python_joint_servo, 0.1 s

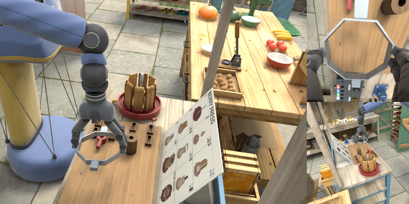R joints -6 115 -8 96 -69 19 99, 574 -826 1000, 7 -6 -100, 100 3 6, 139, tips 0 -81 179, 15 81 180, -15 81 180. Torso joints 626. Base. Camera 729 -1518 1689, 1 82 -58, 99 6 10
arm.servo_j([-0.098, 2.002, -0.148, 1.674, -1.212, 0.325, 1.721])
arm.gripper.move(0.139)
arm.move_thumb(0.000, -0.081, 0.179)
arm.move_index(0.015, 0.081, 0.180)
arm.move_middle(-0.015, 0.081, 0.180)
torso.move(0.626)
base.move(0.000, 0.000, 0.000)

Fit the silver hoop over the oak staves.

arm.servo_j([-0.024, 2.006, -0.124, 1.830, -1.208, 0.212, 1.874])
arm.gripper.move(0.125)
arm.move_thumb(0.000, -0.063, 0.182)
arm.move_index(0.015, 0.068, 0.183)
arm.move_middle(-0.015, 0.067, 0.183)
